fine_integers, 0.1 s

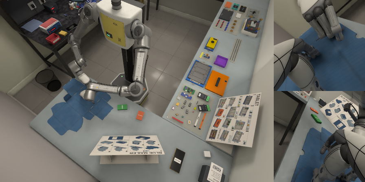R 468 -46 29, 5 21 -98, 21 96 21, 26, tips 15 21 123, 17 80 124, 7 47 81, -11 43 71. L 564 7 16, 2 -3 -100, 5 100 -3, 104, tips 9 11 132, 25 -112 135, 6 -113 135, -11 -113 131. Base. Camera 753 657 1092, -40 -28 -87, -57 82 0
46750,-4571,2931,3283,30836,3281,2600,1481,2123,12276,1682,8011,12352,651,4674,8058,-1100,4326,7109,56441,698,1589,755,31237,-519,10370,871,1081,13217,2490,-11246,13485,645,-11326,13515,-1139,-11326,13128,0,0,0

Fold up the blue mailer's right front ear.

46956,-4222,1804,3304,30824,3318,2715,1433,2027,12252,1619,8026,12382,649,4674,8068,-1099,4325,7118,56389,740,-289,631,31406,-249,10370,954,584,13315,2492,-11246,13485,240,-11622,13654,-1140,-11326,13128,0,-4,-2
